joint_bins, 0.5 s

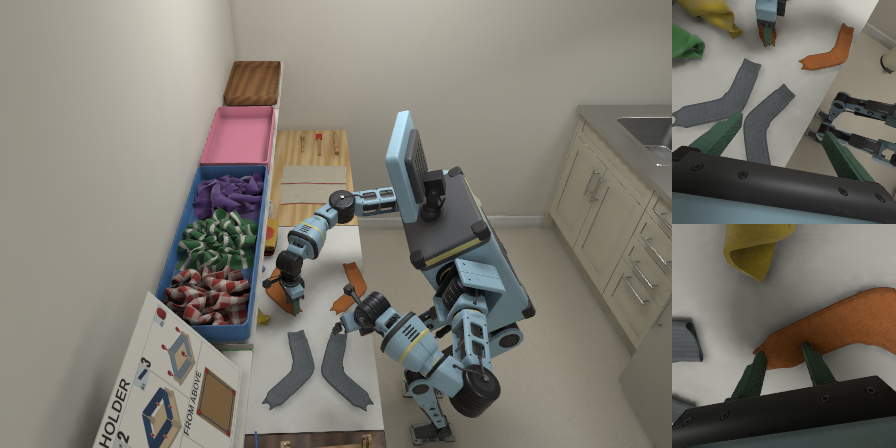R joints 122 -1 -101 57 96 -80 30, 595 27 15, -2 1 -100, 45 -89 -1, 49. L joints 139 84 -86 128 116 -77 -24, 401 290 211, 17 -48 -86, -94 -35 1, 110. Torso joints 315. Base. Camera 518 1239 1348, -5 -78 -62, -100 5 2

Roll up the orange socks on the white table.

127 129 129 128 128 129 128 97 128 128 128 128 128 128 128 255 128 128 128 128
